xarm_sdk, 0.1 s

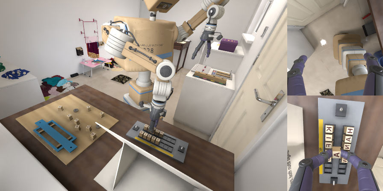R 471 -249 813, -1 0 -100, -53 85 0, 11, tips 0 -11 145, 0 16 146. L 309 201 1090, 0 0 -100, 0 -100 0, 126, tips 0 75 146, 0 -74 147. Base. Camera 802 -574 1292, -68 50 -54, 54 84 10
right.set_servo_cartesian([471.4, -248.5, 813.0, 179.7, -0.6, -147.9])
right.set_gripper_position(73)
right.move_thumb(0.0, -11.2, 144.9)
right.move_index(0.0, 16.3, 146.1)
left.set_servo_cartesian([308.5, 201.4, 1089.6, -179.9, -0.1, 0.0])
left.set_gripper_position(850)
left.move_thumb(0.0, 74.6, 146.0)
left.move_index(0.0, -74.0, 146.6)
base.move(0.0, 0.0, 0.0)

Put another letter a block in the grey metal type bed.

right.set_servo_cartesian([498.9, -203.3, 810.5, 179.8, -0.1, -149.4])
right.set_gripper_position(0)
right.move_thumb(0.0, 16.6, 128.0)
right.move_index(0.0, -26.2, 117.7)
left.set_servo_cartesian([308.6, 202.1, 1089.4, -180.0, -0.1, 0.0])
